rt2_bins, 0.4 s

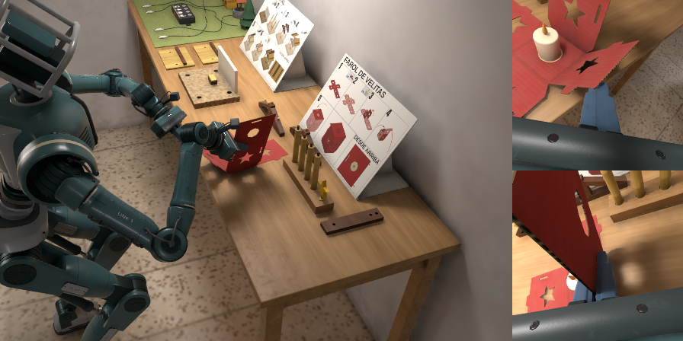R 563 -145 128, 78 24 -58, 9 -96 -27, 1. L 433 -31 92, 48 -66 -58, -80 -60 1, 0. Base. Camera 96 -1240 1025, 33 70 -64, 91 -40 3

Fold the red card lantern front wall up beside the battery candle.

0 125 128 126 130 122 129 255 158 130 140 128 128 128 255 128 128 128
